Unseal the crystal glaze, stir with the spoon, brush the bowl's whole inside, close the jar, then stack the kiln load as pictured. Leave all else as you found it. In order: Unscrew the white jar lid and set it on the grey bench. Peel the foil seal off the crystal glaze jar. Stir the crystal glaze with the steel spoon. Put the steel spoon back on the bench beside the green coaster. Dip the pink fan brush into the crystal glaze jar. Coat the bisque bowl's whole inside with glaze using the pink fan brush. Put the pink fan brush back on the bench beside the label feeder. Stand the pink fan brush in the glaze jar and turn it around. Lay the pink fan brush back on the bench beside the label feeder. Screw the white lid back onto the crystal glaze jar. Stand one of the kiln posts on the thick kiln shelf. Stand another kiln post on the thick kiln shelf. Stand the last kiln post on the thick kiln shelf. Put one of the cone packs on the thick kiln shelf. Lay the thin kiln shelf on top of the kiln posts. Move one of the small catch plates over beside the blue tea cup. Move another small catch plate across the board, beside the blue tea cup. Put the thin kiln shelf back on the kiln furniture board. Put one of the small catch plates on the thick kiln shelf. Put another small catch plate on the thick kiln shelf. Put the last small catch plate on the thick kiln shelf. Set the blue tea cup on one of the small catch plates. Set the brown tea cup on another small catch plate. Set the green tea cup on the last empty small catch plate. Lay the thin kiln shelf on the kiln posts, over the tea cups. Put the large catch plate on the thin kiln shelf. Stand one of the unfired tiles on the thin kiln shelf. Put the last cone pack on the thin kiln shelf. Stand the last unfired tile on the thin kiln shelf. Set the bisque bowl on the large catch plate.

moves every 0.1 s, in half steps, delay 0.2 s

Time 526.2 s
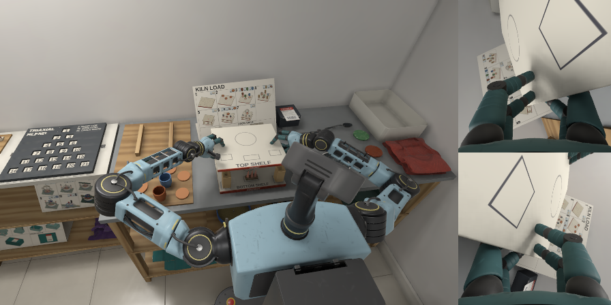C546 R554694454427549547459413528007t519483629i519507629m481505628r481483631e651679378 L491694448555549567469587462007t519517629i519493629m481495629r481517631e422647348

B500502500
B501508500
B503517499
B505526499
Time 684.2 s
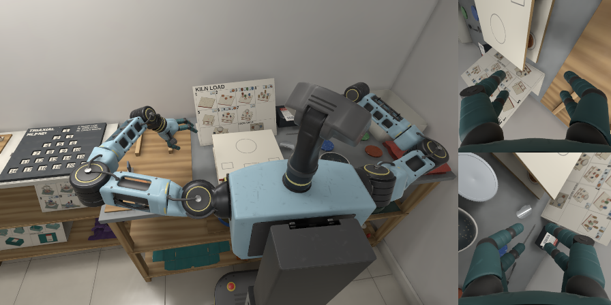C546 R600674464465589531438454563032t519476631i519524631m481524631r481476631e660644383 L450682443548580536424558472089t518553631i519448631m481447631r481552631e413635346

R599536414458514457500 L392564438481534542500
R595536418461512460500 L392564438483536543500
R566524444472510472500 L393564436483536543500
L393564436483534543500
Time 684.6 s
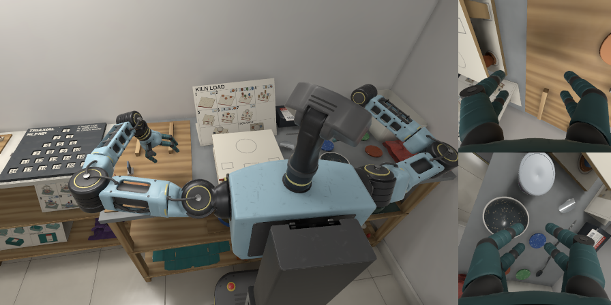C546 R621682446494600507436491576032t519476631i519524631m481524631r481476631e663642378 L428696430529594516406531487089t518553631i519447631m481447631r481553631e413637344

R509502490 L393564436483534543500
L398560440482532541500
L430540459489522528500
L466518478
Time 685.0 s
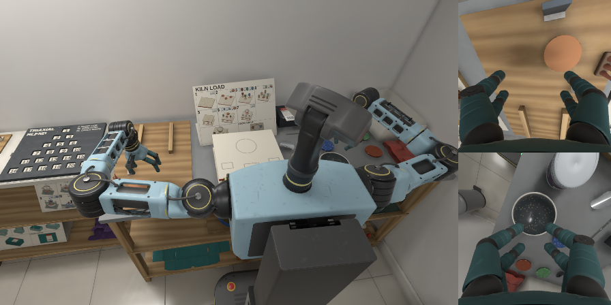C546 R625683443500600500438500578032t519476631i519524631m481524631r481476631e663642377 L410706420509599504400509504089t518553631i519447631m481447631r481553631e413639342

L492504491499504507500
hold
L501500499
hold
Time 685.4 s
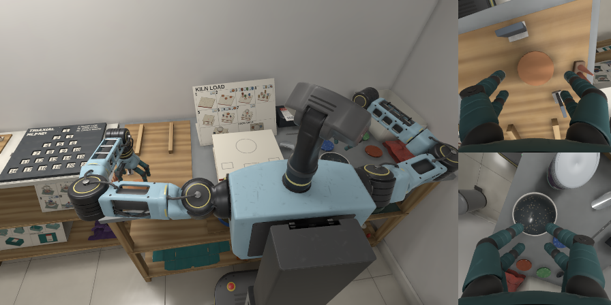C546 R625683443500600500438500578032t519476631i519524631m481524631r481476631e663642377 L403710416500600500401500511089t518553631i519447631m481447631r481553631e413640341

hold
hold
hold
hold
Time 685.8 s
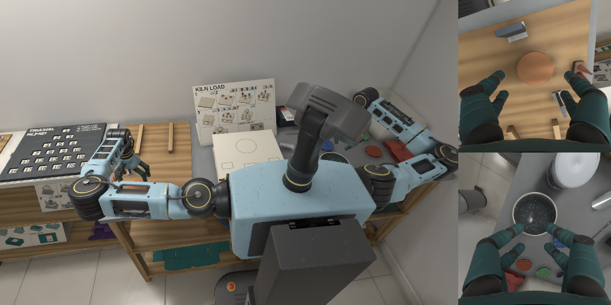C546 R625683443500600500438500578032t519476631i519524631m481524631r481476631e663642377 L403710416500600500401500511089t518553631i519447631m481447631r481553631e413639341

hold
hold
L500522497
L498546493
